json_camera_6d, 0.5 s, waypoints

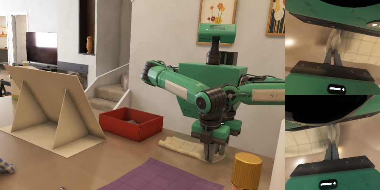R 224 208 797, 7 93 36, 81 15 -56, 3. L 279 201 856, -9 98 17, -81 -17 56, 9. Base. Camera 1286, 6 -98 -20
{"right": {"position": [0.224, 0.208, 0.797], "rotation": [0.578, -0.333, 0.745, 0.813, 0.153, -0.562], "gripper": 0.003}, "left": {"position": [0.279, 0.201, 0.856], "rotation": [-0.577, 0.089, -0.812, -0.812, -0.166, 0.559], "gripper": 0.009}, "base": [0.000, 0.000, 0.000]}

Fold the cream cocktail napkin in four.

{"right": {"position": [0.223, 0.207, 0.796], "rotation": [0.579, -0.340, 0.741, 0.812, 0.162, -0.560], "gripper": 0.000}, "left": {"position": [0.279, 0.198, 0.857], "rotation": [-0.584, 0.084, -0.807, -0.807, -0.160, 0.568], "gripper": 0.004}, "base": [0.000, 0.000, 0.000]}
